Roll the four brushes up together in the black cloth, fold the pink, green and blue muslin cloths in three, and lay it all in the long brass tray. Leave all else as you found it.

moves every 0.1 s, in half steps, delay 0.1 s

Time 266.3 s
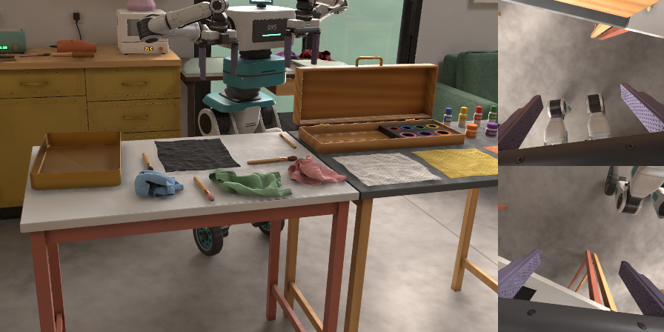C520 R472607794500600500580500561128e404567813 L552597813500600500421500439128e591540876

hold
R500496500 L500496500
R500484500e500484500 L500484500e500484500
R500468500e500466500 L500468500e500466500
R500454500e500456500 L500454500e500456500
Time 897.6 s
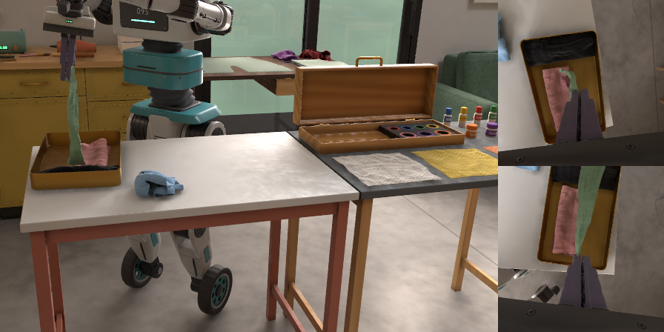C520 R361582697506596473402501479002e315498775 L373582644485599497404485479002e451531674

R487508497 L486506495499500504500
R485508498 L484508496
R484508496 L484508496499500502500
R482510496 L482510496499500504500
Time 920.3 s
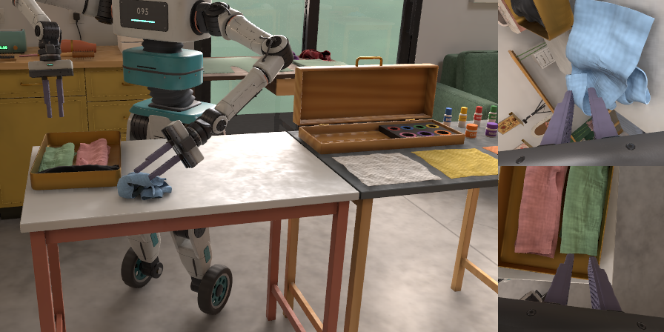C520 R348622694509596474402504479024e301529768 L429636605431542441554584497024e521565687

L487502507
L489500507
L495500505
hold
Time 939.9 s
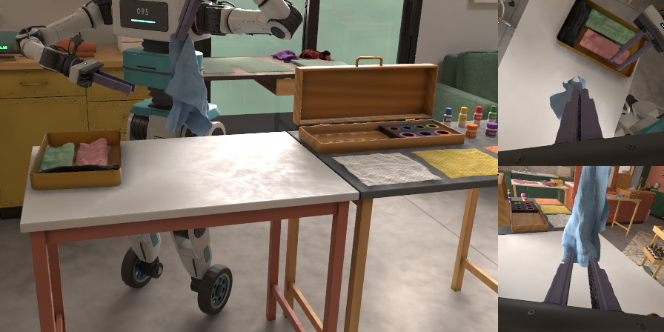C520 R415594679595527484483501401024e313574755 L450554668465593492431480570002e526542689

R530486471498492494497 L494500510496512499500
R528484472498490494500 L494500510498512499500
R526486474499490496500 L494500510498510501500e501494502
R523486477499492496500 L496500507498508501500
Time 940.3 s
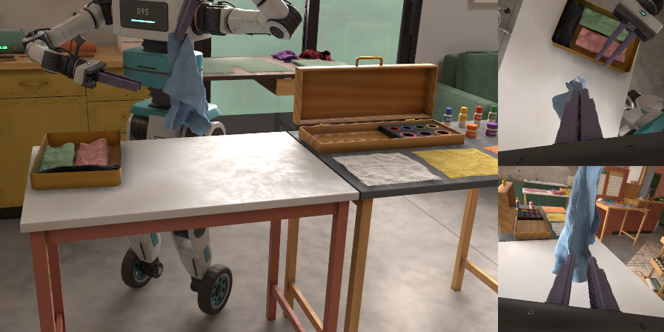C520 R421590673597523491491501400021e322575746 L448554670465593493437482576002e526541688

R520488482498492494500 L497500505498506501500
R512494491
hold
hold
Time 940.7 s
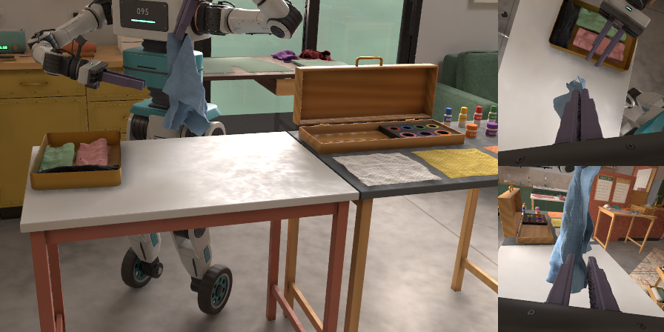C520 R424589670598520495495500400021e327575742 L448554671464593493439483578002e526541689

hold
hold
hold
hold
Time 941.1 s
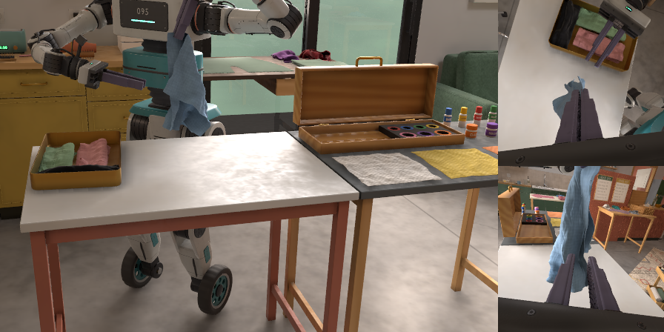C520 R424589670598521494494500400021e327575742 L448554671464593493439483577002e526541689

hold
R516502490500496500497
R530502482500494500500
R537500482500492500500 L502500499
R531500484500494500500
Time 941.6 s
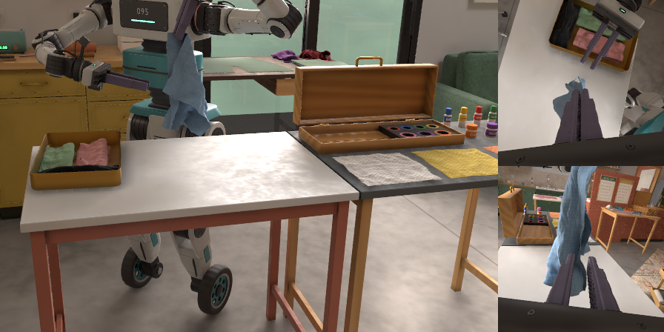C520 R429589667598520499499500400021e334574738 L448554671465593493439483577002e526541689

R529502486500494500500
R528504490500494500500
R528504497501496502500
R527504499
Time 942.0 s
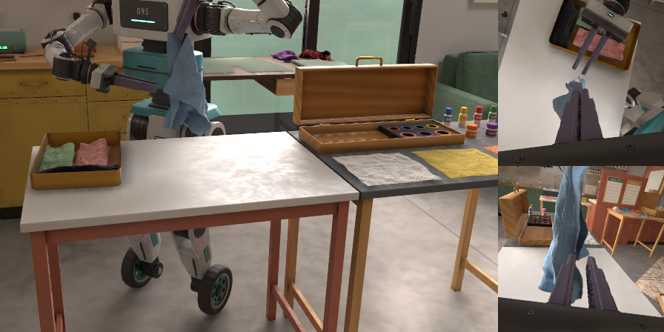C520 R436590665598521503503501400018e342573733 L448554671465593493439483577002e526541689

R527504501
R525506502
R521506501
R515504500
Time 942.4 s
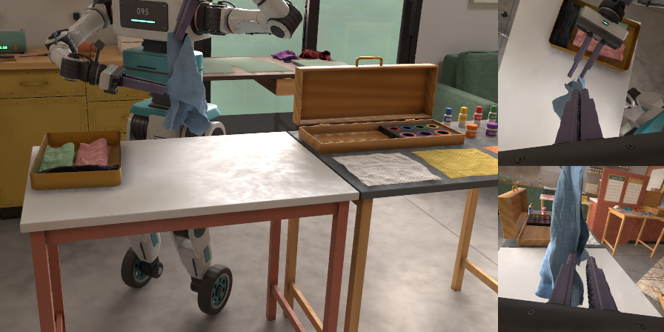C520 R441591665598521503503501400018e345573733 L448554671464593493439483577002e526541689

hold
hold
R500500500500500500494
hold
hold
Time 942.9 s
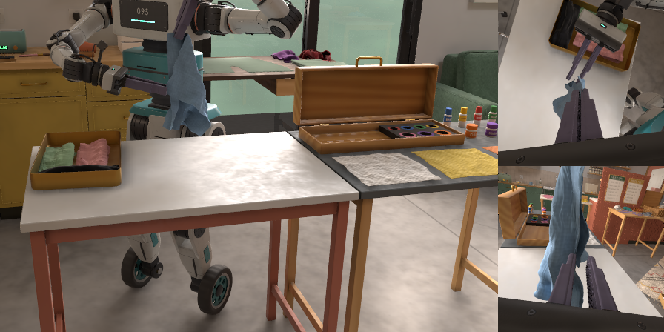C520 R441591665598521503503501400014e346573733 L448554671464593493439483577002e526541689

hold
R500500500500500500496
hold
R499500502500500500494
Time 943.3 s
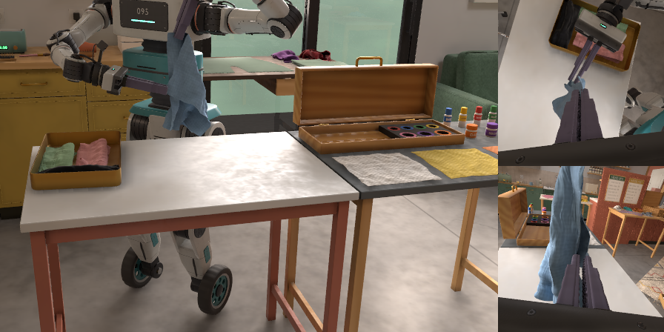C520 R441591665598521503503501400006e346573732 L448554671464593493439483577002e526541689

hold
R499500502
R501500502
hold
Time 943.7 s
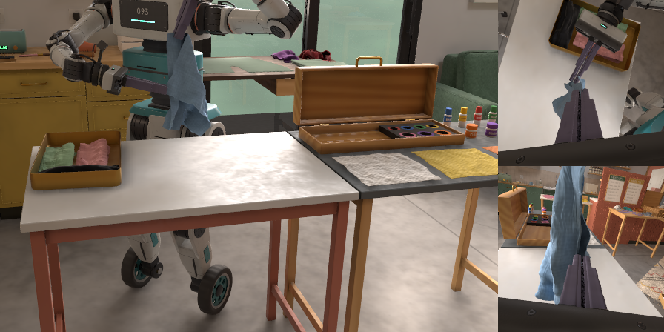C520 R441591666598521503503501400002e345573733 L448554671464593493439483577002e526541689

hold
hold
hold
R495498497499500504500 L500500500494512500500
R490498494498500509500 L500502500489524499500
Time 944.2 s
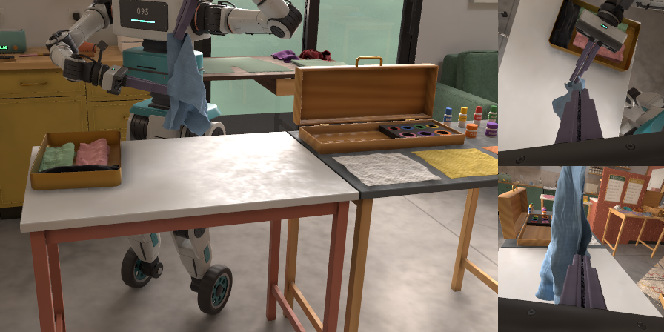C520 R441591666597522503503501400002e345573733 L448554671464593493442484580002e526541689

R488498493499500513500 L500502500489530499500
R486498493499500513500 L500502500489530499500
R484498494499498513500 L500502500489528499500
R484498494501498510500 L500502500489528499500
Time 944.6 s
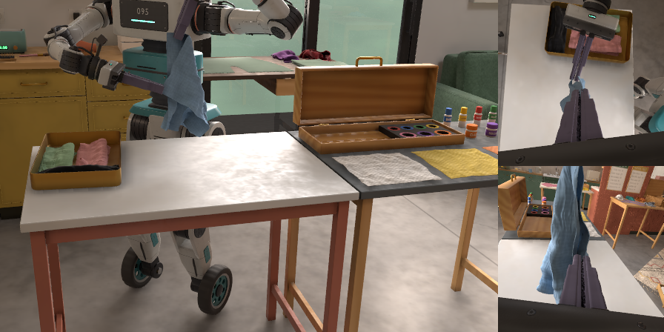C520 R437590664595532503504500400002e344568731 L448554671463593493463493593002e526542689

R484496496501500510500 L500504500489528499500
R482494494499500513500 L500504500489528499500
R480494495499500513500 L500504500488528501500
R481494497499500511500 L500502500488528501500
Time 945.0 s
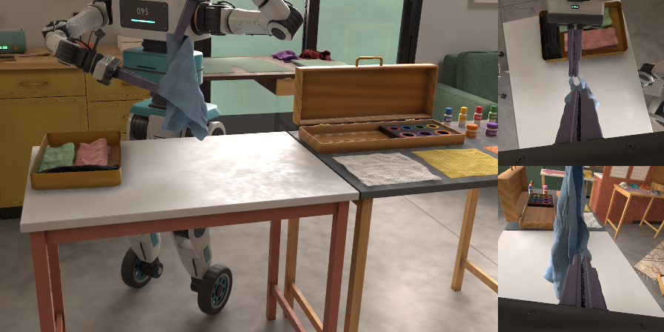C520 R434589663592539503503500400002e343563730 L448555671462592493482500598002e527543690

R479494499499498511500e491470498 L500502500489528499500
R477492500499498513500 L500504500489528499500
R477490500501500512500 L500504500488528501500
R478490502501500512500 L500504500488528501500
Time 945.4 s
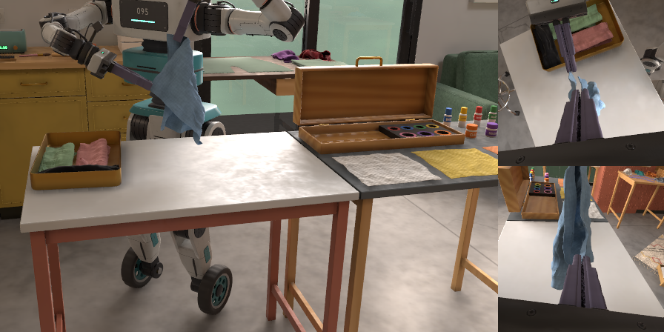C520 R429588663588547504504501400002e341557730 L448556671461592493503509600002e528544691

R476488504499500511500 L500504500487528499500
R474486505499498511500 L500504500487528499500
R470482504499498513500 L500504500490528501500
R470478504499500513500 L500504500490528501500
